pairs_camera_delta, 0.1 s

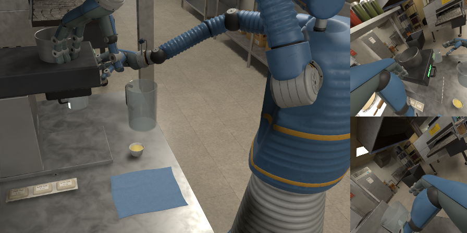R -388 -232 1825, -80 54 -27, -54 -45 71, 154, tips 26 -17 196, 37 167 198, 7 168 200, -22 168 194. L -252 -177 1140, -2 85 52, 89 25 -38, 154, tips 26 17 196, 37 -167 198, 7 -168 200, -22 -169 194. Camera 923, 2 -85 -52

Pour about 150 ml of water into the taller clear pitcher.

R: position x=-13 y=+13 z=-2 thumb thumb_x=+0 thumb_y=+0 thumb_z=+0 index index_x=+0 index_y=+0 index_z=+0 middle middle_x=+0 middle_y=+0 middle_z=+0 ring ring_x=+0 ring_y=+0 ring_z=+0 | L: position x=+0 y=+0 z=+0 rotation rx=+0.0 ry=+0.0 rz=+0.1
